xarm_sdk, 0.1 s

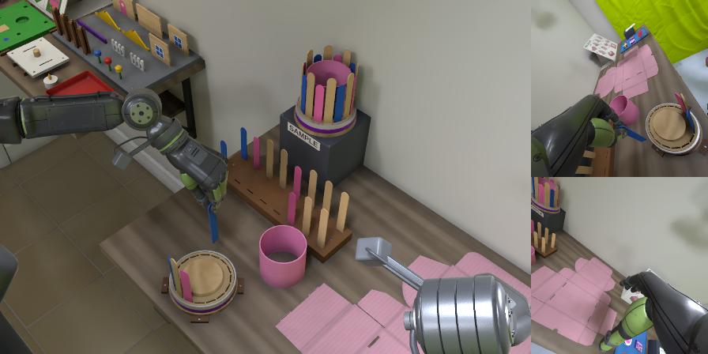R 452 -319 399, 0 0 -100, 100 0 0, 96, tips 15 -12 123, 21 106 124, 4 106 125, -13 107 122, -28 104 102. L 503 195 157, 5 -10 -99, -33 94 -12, 0, tips 15 -43 124, 17 -55 125, 6 -45 63, -10 -42 56, -22 -42 50. Base. Camera 72 -393 1015, 48 49 -73, 71 -70 0
right.set_servo_cartesian([452.2, -318.5, 399.1, -179.9, 0.1, 90.0])
right.set_gripper_position(850)
right.move_thumb(15.0, -12.0, 123.1)
right.move_index(21.1, 105.6, 124.2)
right.move_middle(4.0, 106.3, 125.3)
right.move_ring(-12.5, 106.7, 121.6)
right.move_little(-28.1, 104.4, 102.2)
left.set_servo_cartesian([503.5, 195.4, 157.5, -173.4, 0.8, -160.4])
left.set_gripper_position(0)
left.move_thumb(14.9, -42.9, 124.4)
left.move_index(16.7, -54.9, 125.3)
left.move_middle(6.3, -44.9, 62.7)
left.move_ring(-9.9, -42.3, 56.0)
left.move_little(-22.1, -41.8, 50.5)
base.move(0.0, 0.0, 0.0)

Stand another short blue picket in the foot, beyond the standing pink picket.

right.set_servo_cartesian([452.2, -318.6, 399.0, -179.9, 0.1, 90.0])
left.set_servo_cartesian([460.0, 158.0, 155.5, -173.2, 0.3, -180.9])
left.move_thumb(16.2, -51.8, 120.6)
left.move_index(18.0, -44.9, 121.3)
left.move_ring(-10.0, -41.6, 56.2)
left.move_little(-21.4, -41.0, 51.1)
base.move(0.0, 0.1, 0.0)
